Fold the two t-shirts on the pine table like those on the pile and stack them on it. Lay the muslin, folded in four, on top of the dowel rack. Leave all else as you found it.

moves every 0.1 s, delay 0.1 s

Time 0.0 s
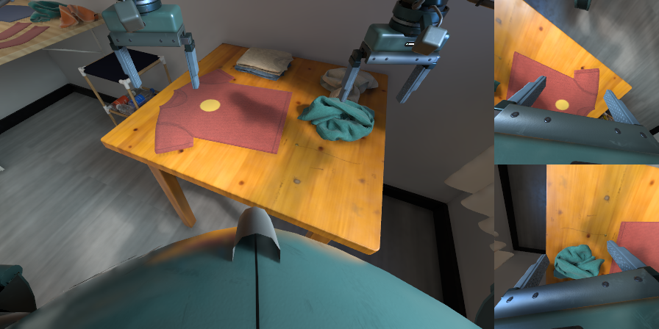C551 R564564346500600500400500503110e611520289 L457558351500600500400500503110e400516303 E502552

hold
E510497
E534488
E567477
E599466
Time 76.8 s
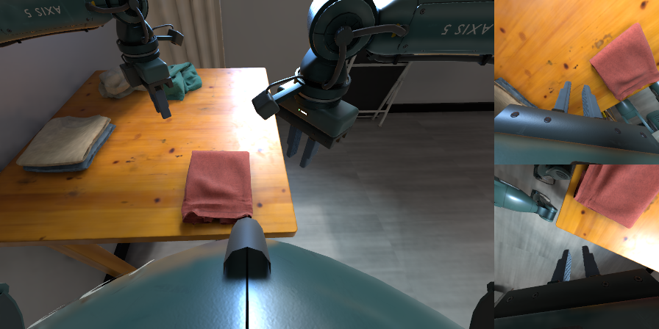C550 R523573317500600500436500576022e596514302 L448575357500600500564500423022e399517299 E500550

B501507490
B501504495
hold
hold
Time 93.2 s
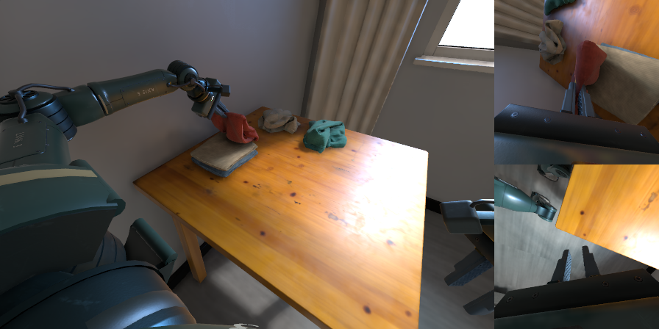C538 R571577279500600500500500600022e617518220 L478576420541572556461570440007e408539331 E540538

L488516484503500498500
L490516485503501498500
L491516486503501498500
L490516487503500498500
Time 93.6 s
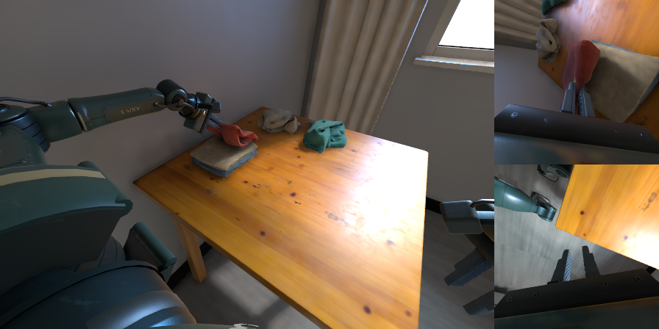C538 R571577279500600500500500600022e617518220 L473583413543568559463573443007e400541324 E540538

L490516487503500497500
L491516487503500497500e490505485
L491516487503500498500e491505486
L491516488503500498500e491504486
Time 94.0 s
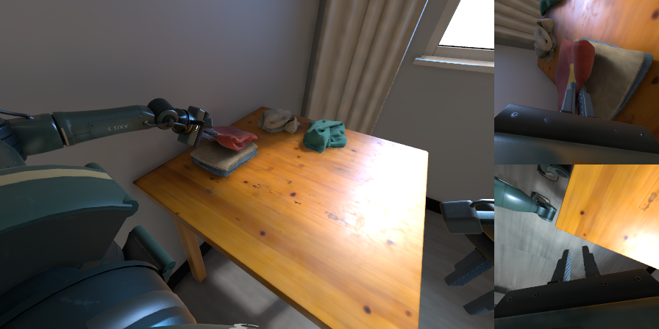C538 R571577279500600500500500600022e617518220 L469590407546564562465577446007e395542317 E540538

L491514489503500498500
L493513490502500498500
L494512491502500499500
L494512492502500499500
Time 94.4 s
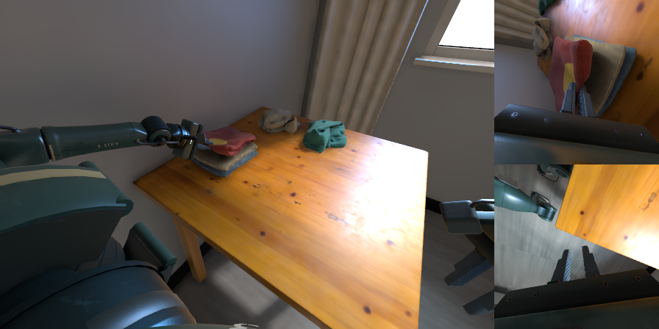C538 R571577279500600500500500600022e617518220 L466597402547560565468580450007e392544312 E540538

L494511493
L494511493501500499500
L496507495501500499500
hold
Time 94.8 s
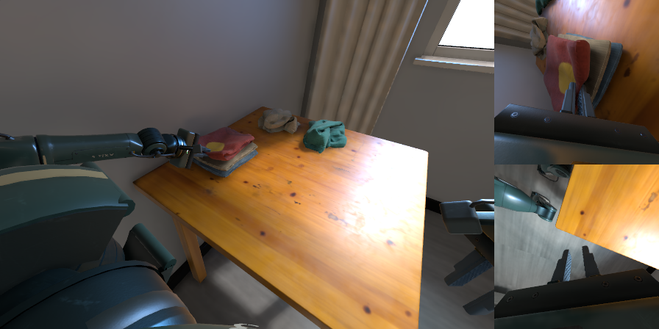C538 R571577279500600500500500600022e617518220 L463602399548558566468581451007e390544309 E540538

hold
hold
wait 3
L500498499500500500517
L499497499
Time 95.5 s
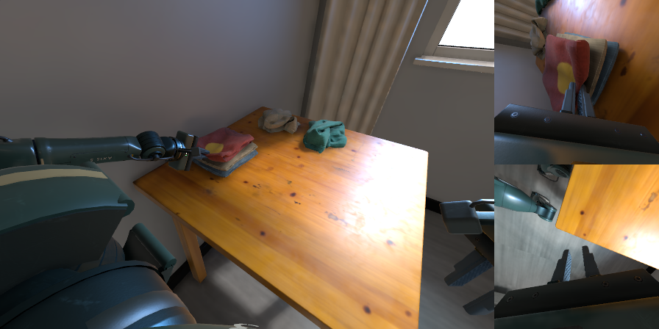C538 R571577279500600500500500600022e617518220 L463602398548557566469582452007e390545309 E540538

hold
hold
hold
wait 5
L496498494
